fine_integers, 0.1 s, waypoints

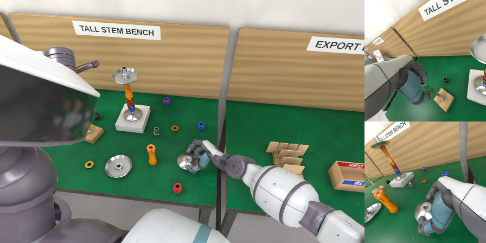R 605 -20 21, -28 72 -64, 93 36 0, 38, tips 23 18 143, 24 98 143, 9 54 93. L 564 444 233, 1 0 -100, -49 -87 0, 30, tips 21 -33 153, 33 -83 154, 9 -83 154. Base. Camera 56 -215 865, 64 26 -73, 39 -92 1
60507,-2037,2076,-13232,-19352,-6222,3799,2268,1766,14292,2393,9771,14335,869,5439,9325,56355,44421,23345,-30375,7993,-111,2998,2137,-3286,15293,3334,-8321,15441,930,-8326,15421,0,0,0

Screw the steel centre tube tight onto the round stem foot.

60442,-2130,1686,-13302,-19226,-6128,3763,2240,1797,14288,2081,9835,14450,871,5431,9364,56387,44483,23435,-30353,7994,-63,2885,2137,-3386,15293,3354,-8316,15458,930,-8226,15421,1,-30,-6
